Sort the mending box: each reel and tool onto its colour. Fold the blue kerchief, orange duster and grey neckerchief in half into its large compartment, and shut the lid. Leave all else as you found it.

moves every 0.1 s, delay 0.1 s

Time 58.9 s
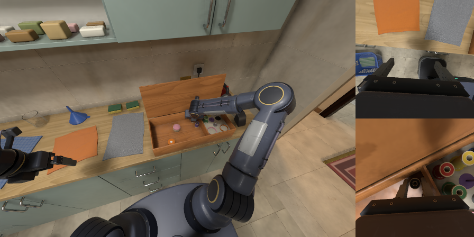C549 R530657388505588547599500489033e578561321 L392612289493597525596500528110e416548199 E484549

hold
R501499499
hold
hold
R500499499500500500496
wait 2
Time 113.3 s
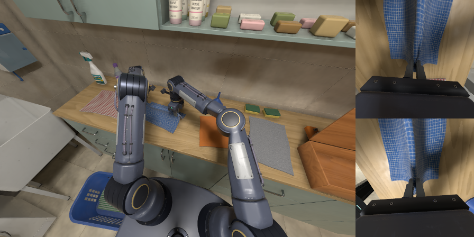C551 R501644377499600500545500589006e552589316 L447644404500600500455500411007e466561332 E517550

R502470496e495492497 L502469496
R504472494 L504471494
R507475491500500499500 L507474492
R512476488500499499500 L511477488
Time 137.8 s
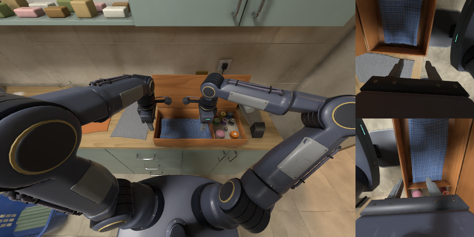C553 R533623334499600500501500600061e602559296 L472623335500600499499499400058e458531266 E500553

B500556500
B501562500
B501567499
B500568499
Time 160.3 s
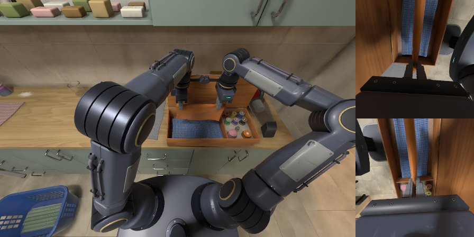C553 R553611351500600500500500600006e603559292 L507611352500600500499500400008e479538279 E500553

hold
hold
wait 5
R499501502502500500500 L499501502502500500500
R499503505504500500500 L499503505504500500500
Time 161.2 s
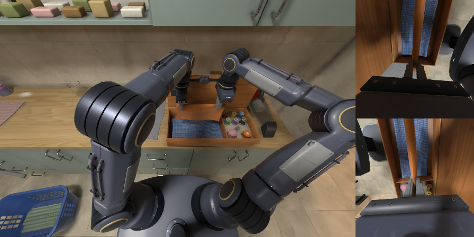C553 R553611352500600500500500600006e603559292 L507611352500600500499500400008e480538279 E500553

R499504508507500500500 L499505507506500500500
R499505510509500500500 L499506510509500500500
R499506511509500500500 L499506511510500500500
R499507512510500500500 L499506512510500500500
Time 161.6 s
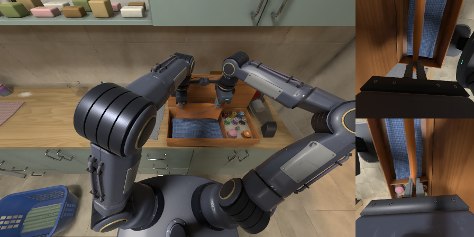C553 R553613356500599511500489599006e604559291 L507613356500599511499511401008e480538278 E500553

R499507512510500500500 L499507513510500500500
R499506512510500500500 L499507512510500500500
R499506512510500500500 L499506512510500500500
R499506512510500500500 L498506512510500500500
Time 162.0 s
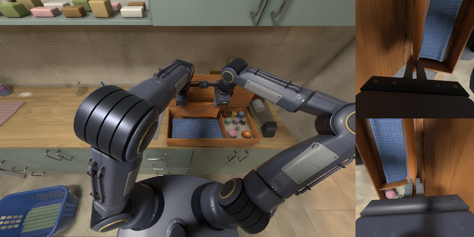C553 R553617361500597525500475597006e605559289 L507617362499597525499525403008e481538276 E500553

R499506513510500500500e504504500 L499506513510500500500
R499506512510500500500 L499507512510500500500
R499508511509500500500 L499508511509500500500
R499510509508500500500 L498510509508500500500
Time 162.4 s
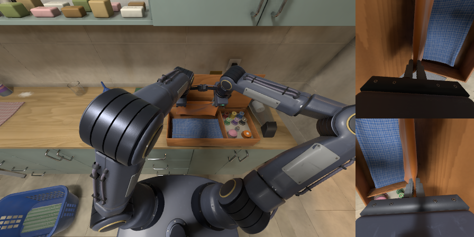C553 R553620367500592538500462592006e607560288 L507620367499592539499539408008e483539275 E500553

R499511507505500500500 L498511506505500500500
R499513505 L499513505
R499514503 L499515504e507506508
R499515503 L499516503e507506508
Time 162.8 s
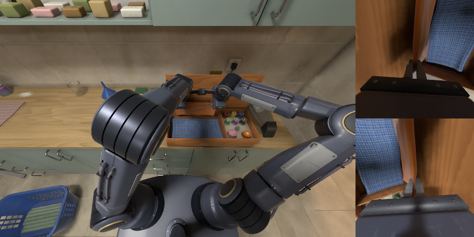C553 R553625371500590544500456590006e607561290 L507625371499590544499544410008e486540276 E500553

R499515503 L499515502e506505508
R498514502 L499514502e505505508
R499512500 L499512500e504504506
R499510497 L499510497e503503503
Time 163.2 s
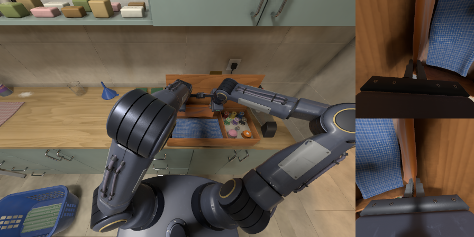C553 R553632372500590544500456590006e608564293 L507632372499590544499544410008e488542279 E500553

R499507496 L499507496e502502502
R500506496 L499506496e502501501
R500505493 L499505493e501500499
R499503490 L499504490e501499496
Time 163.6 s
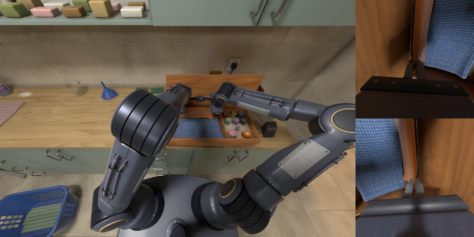C553 R553636371500590544500456590006e608565293 L507636371499590544499544410008e489543280 E500553

R499501489 L499502488e500498493
R499501488 L498501488e500498493
R499501488 L499501488e500498493
R499501488 L499501488e500497493
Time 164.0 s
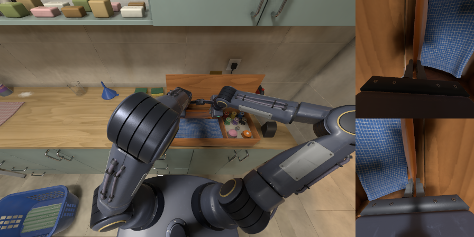C553 R553637366500590544500456590006e609564291 L506637366499590544499544410008e489542277 E500553

R499502488 L499502488e500498493
R499503488 L499503488e501499494
R499504488 L499504489e501499495
R499505489 L499505489e501499495
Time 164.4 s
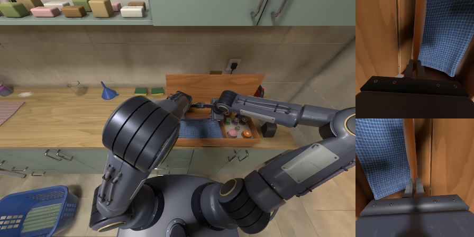C553 R553638362500590544500456590006e609562288 L507638362499590544499544410008e489541274 E500553

R499507489 L499506489e502500496
R499507489 L498507489e502500496
R500507489 L499508489499500499500e502500497
R500507489499500500500 L499508489e502501498
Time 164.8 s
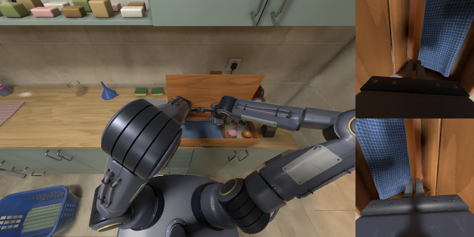C553 R553641357500590544500456590006e610561286 L506641357499590544499544410008e490541272 E500553

R499508490498500500500 L499508490499500500500e501501499
R499508490 L499508490498500500500e501501500
R499508490499500500500 L499508490498500500500e502501500
R499508490498500500500 L499509489e502500501
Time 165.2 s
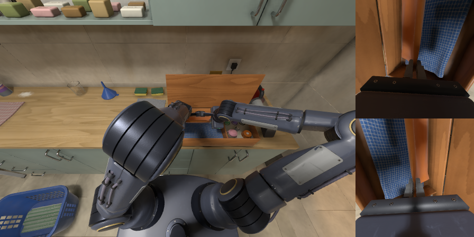C553 R553645353500591542500458591006e610561285 L506645353500591542500542409008e491541271 E500553

R499509490497500500500 L499509490498500500500e501501502
R499509490497500500500 L499509491497500500500
R500510490497500499500 L499510490496500500500
R500509490497500499500 L499509490496500500500
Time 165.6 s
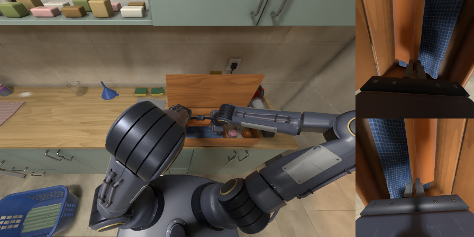C553 R553649349500592538500462592006e611562286 L506649350500592539499539408008e491541271 E500553

R499508491497500500500 L499509491497500500500
R499507493497500500500 L499507493497500500500
R499504496 L499504495
hold
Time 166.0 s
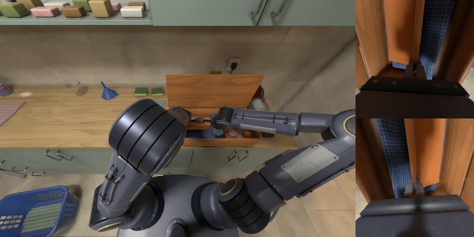C553 R553653346500594534500466594006e611563287 L506653346499594534499534406008e491542273 E500553

hold
hold
R499499498500500500505 L499499499500500500503
R499499498500500500516 L499499498500500500514
R499499497
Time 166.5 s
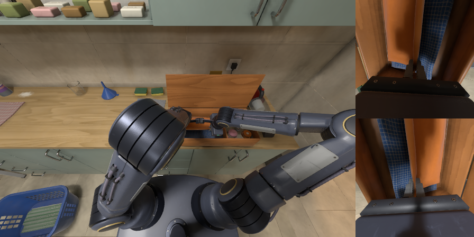C553 R553653346500594534500466594006e611563287 L506653346499594534499534406009e491542273 E500553

R499499497500500500524 L499499498501500500518
L499499498
R499498498500500500503 L499498497500500500503
R499497497 L499497497499500499500
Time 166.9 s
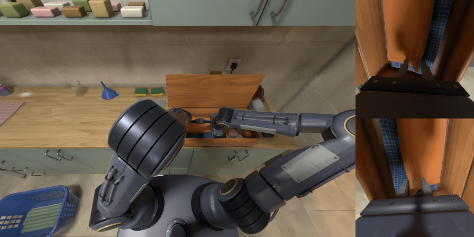C553 R553653345500594534500466594036e611563287 L506653346499594535499535406036e492542272 E500553

R500495497499500500500 L499495497498500499500
R500491496497500500500e501499497 L499492496497500500500
R499488495496500500503e501498496 L500488495496500500503
R499487495495500500500 L500486495496500500500
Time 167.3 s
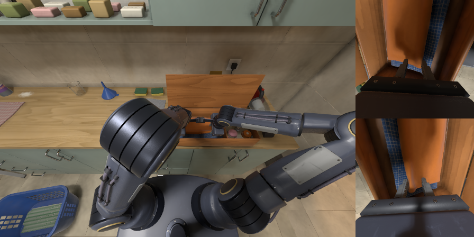C553 R553650344500595531500469595039e611562285 L506650344500595531499531405039e490541272 E500553

R499487496495500500500 L498487495496500500500
R498487496495500499500 L498487496495500500500
R497485496495500499507 L498486496495500500507
R496482497494500500500 L496483497494500500500
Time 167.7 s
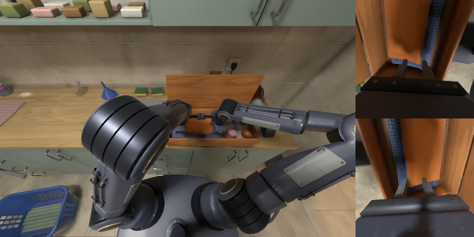C553 R552645343500597524500476597045e610561284 L506645343500597524500524403045e486539271 E500553

R495479498493500500507 L494479498492500500507
R492474499491500500500 L493474499490500500500
R491472499489500500505e494502512 L492472500490500500505e489497506
R492473499490500500500e494503514 L492473500490500500500e491499506
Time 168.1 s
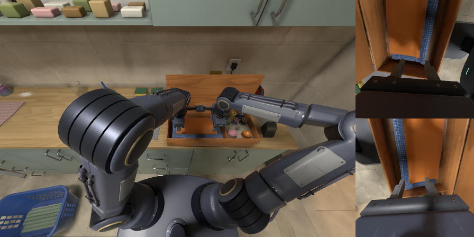C553 R550635342500599513500487599058e608559285 L504635342500599512499512401058e480537272 E500553

R493477499492500500500 L493478499491500500500e493500506
R495483499494500500500 L495483499494500500500
R497489499496500500500 L496489499496500500500
R498494499 L498494499
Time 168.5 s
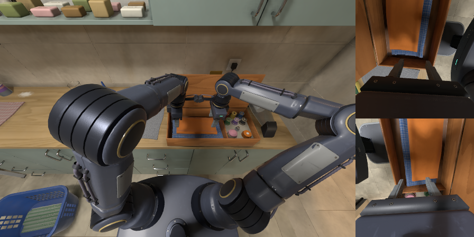C553 R548626342500600501500499600058e606559289 L502626342500600501499501400058e477536274 E500553

R498498499499500500503
hold
hold
hold
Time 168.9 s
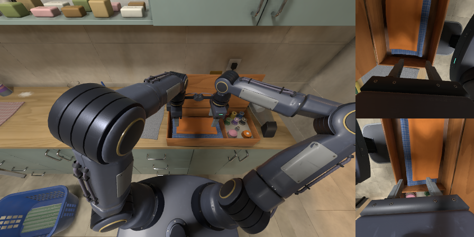C553 R548626342499600500500500600061e606560290 L502626342500600500499500400058e476536275 E500553

hold
R493500500500501499500 L493500500
R485500501 L485500501
R475500502500501500500 L476501503
R467501502500502500500 L469502503500501500500
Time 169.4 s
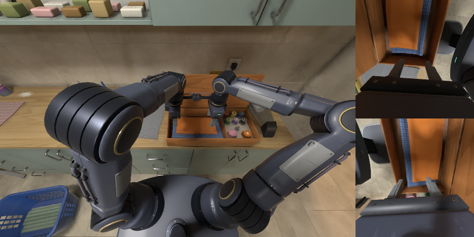C553 R545626343500600500501500600061e604560293 L499626343499600500499500400058e474536275 E500553

R459502502501502500500 L460502505
R452502503501502500500e473507533 L454502506500502500500e481496504
R448502503500503500500e468509535 L450502506e480497504
R447503504500503500500e463508533 L449502506500501500500e479498505
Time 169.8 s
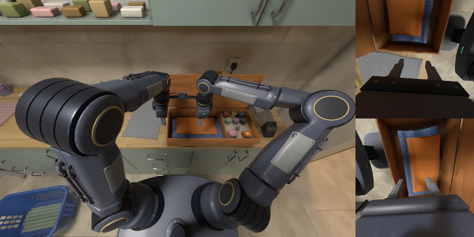C553 R528627344500600500504500600061e595561304 L483627345500600500497500400058e467534277 E500553

R447502503500503500500e460507529 L449502506500501500500e479499506
R448502503500503500500e459508525 L450503506500502500500e481500507
R447502504501503501500e456509523 L449503506e482502508
R448503504501503501500e455509519 L449503507500501500500e483503509
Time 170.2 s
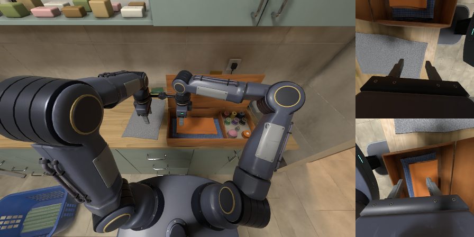C553 R506628346501600499508501600061e577565317 L461628348500600500495500400058e458534279 E500553

R449503504e453510516 L451503507500502501500e484503511
R450503505500502500500e453511514 L453504509e487505514
R455506508500503500500e455513511 L459507513501501500500e491508520
R461511513501503501500e460515509 L465512517501501500500
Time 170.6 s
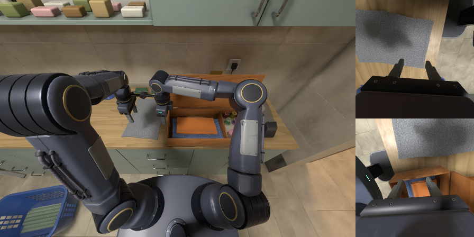C553 R484630349501600499512500599061e558569324 L440630352500600499493499400058e451535283 E500553

R471516520501502501500 L475517522
R479520526 L483521527
R488525532 L491526532
R495529535 L497529535
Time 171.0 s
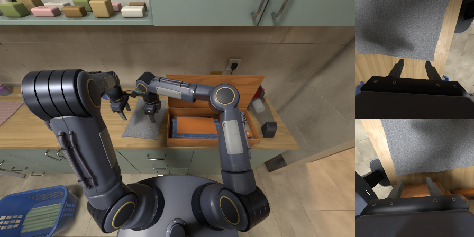C553 R470637357500600500515500599061e542576328 L428637362500600500492500400058e449541296 E500553

R499530536 L500530535
R501529533 L501528530
R502528523 L501526519
R501525512e494520505 L501522509e503517516
